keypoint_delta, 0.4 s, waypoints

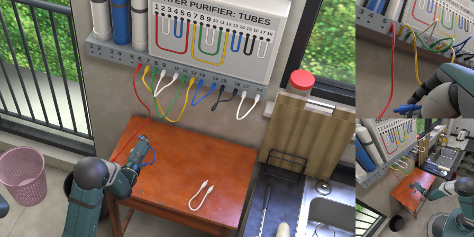R -79 1443 1060, 5 47 88, 56 -74 36, 1, tips 10 35 124, 16 58 125, 7 45 63. Base. Camera 1649, 3 78 63, 100 -4 0

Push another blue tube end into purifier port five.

R414466517550463513530463507t508525490i505476490m500500500 B500500500
